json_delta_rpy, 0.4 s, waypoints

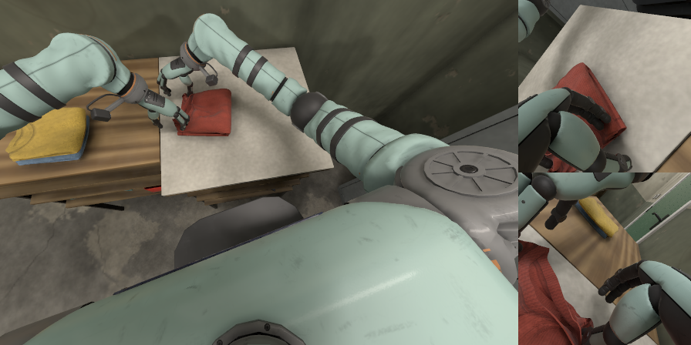R 581 51 34, 5 19 -98, 23 95 19, 44, tips 13 11 104, 18 67 105, 3 68 105. L 473 95 34, 4 18 -98, 24 95 19, 44, tips 13 -11 105, 18 -68 106, 4 -68 105. Base. Head -20 63. Camera 137 -21 477, 26 -16 -95, -34 -94 6

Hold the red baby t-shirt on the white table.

{"right": {"position": {"x": 6.2, "y": 23.1, "z": 8.5}, "rotation": {"roll": -1.1, "pitch": 0.0, "yaw": 0.1}, "thumb": {"thumb_x": 0.0, "thumb_y": -0.1, "thumb_z": -0.7}, "index": {"index_x": 0.0, "index_y": 0.1, "index_z": 0.0}, "middle": {"middle_x": 0.1, "middle_y": 0.6, "middle_z": -0.1}}, "left": {"position": {"x": 11.0, "y": 31.7, "z": 11.8}, "rotation": {"roll": -3.9, "pitch": 0.6, "yaw": 1.3}, "grip": 0.54, "thumb": {"thumb_x": -0.2, "thumb_y": 0.7, "thumb_z": 0.1}, "index": {"index_x": 0.0, "index_y": 0.1, "index_z": 0.0}, "middle": {"middle_x": 0.1, "middle_y": -0.7, "middle_z": -0.4}}}
